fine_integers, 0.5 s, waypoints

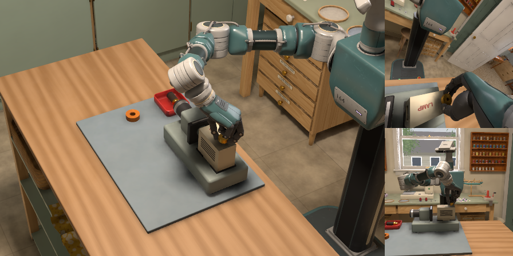R 501 -43 176, 0 0 -100, -73 68 0, 20, tips 15 26 125, 24 60 125, 7 62 125, -10 43 56, -22 42 51. Base. Camera 1271 983 1304, -41 -64 -65, -85 52 3
50129,-4291,17553,12592,-28770,-39,1966,1525,2631,12453,2397,6025,12491,697,6169,12543,-1005,4274,5567,-2177,4182,5104,0,0,0

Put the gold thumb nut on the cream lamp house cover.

50129,-4291,17153,12212,-28959,-57,576,1620,4517,11947,2250,5265,12224,616,5081,12060,-1052,4225,5563,-2136,4182,5114,-6,10,-2
